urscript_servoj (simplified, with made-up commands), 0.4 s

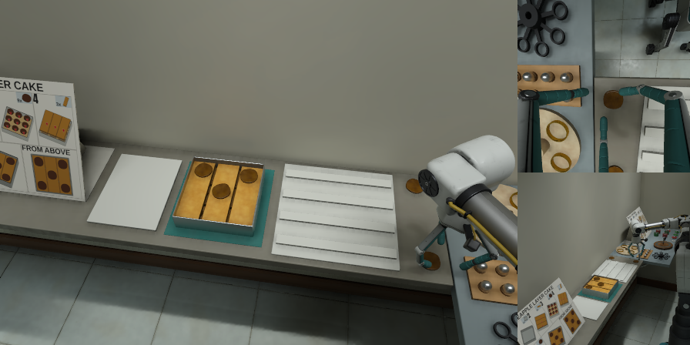R joints 112 86 -114 113 84 -90 -30, 445 -553 836, -8 -12 -99, 53 84 -14, 65, tips 0 -39 191, 34 20 190, -34 20 190. Torso joints 278. Base. Camera 8 -210 1610, 64 9 -77, 11 -99 -2
servoj([1.9612, 1.5049, -1.9894, 1.9763, 1.4593, -1.5696, -0.5315])
rq_move(160)
set_thumb([0.000, -0.039, 0.191])
set_index([0.034, 0.020, 0.190])
set_middle([-0.034, 0.020, 0.190])
set_torso([0.278])
set_base([0.000, 0.000, 0.0000])

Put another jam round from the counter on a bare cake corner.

servoj([1.9054, 1.4983, -2.0120, 1.9704, 1.4272, -1.4992, -0.5209])
set_middle([-0.034, 0.019, 0.190])
set_base([0.000, 0.000, 0.0001])
